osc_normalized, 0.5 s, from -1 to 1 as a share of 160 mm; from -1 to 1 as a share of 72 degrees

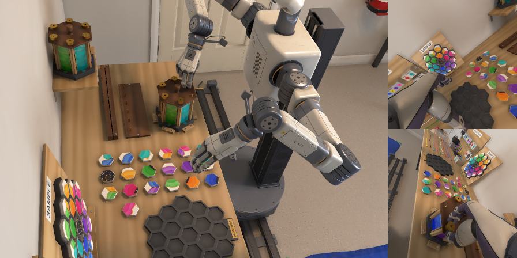R 387 4 163, 0 -1 -100, 55 84 0, 19, tips 14 30 124, 23 63 126, 7 64 125, -10 41 58, -22 41 53. L 429 499 308, 0 0 -100, -100 0 0, 96, tips 15 12 123, 21 -106 124, 4 -106 125, -13 -107 122, -28 -104 102. Base. Camera 723 1140 1197, -22 -64 -74, -97 21 11

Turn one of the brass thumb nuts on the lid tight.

[0.001, 0.005, 0.000, 0.002, 0.000, -0.712, 0.92, 0.000, 0.000, 0.000, -0.001, -0.008, -0.003, 0.000, 0.000, 0.000, 0.001, 0.007, -0.006, -0.001, 0.006, -0.011, 0.000, 0.000, 0.000, 0.000, 0.000, 0.000, -1.00, 0.000, 0.000, 0.000, 0.000, 0.000, 0.000, 0.000, 0.000, 0.000, 0.000, 0.000, 0.000, 0.000, 0.000, 0.000, 0.000, 0.000, 0.000]
